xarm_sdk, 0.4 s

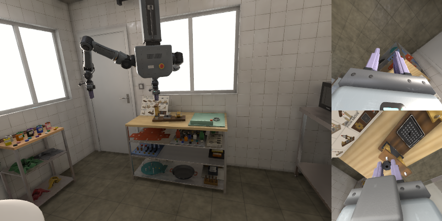R 487 -74 261, 1 0 -100, -84 -55 0, 25. L 169 619 416, 0 0 -100, 100 0 0, 40. Base. Camera -1606 238 655, 95 -19 -25, -21 -97 -7
right.set_servo_cartesian([487.2, -74.2, 260.9, -179.9, -0.4, -56.8])
right.set_gripper_position(224)
left.set_servo_cartesian([168.9, 619.5, 416.0, -180.0, -0.1, 89.9])
left.set_gripper_position(362)
base.move(0.0, 0.0, 0.0)

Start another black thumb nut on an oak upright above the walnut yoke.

right.set_servo_cartesian([487.6, -75.6, 257.1, -180.0, -0.3, -56.7])
right.set_gripper_position(1)
left.set_servo_cartesian([169.0, 619.5, 416.0, -180.0, -0.1, 89.9])
base.move(0.1, 0.0, 0.0)
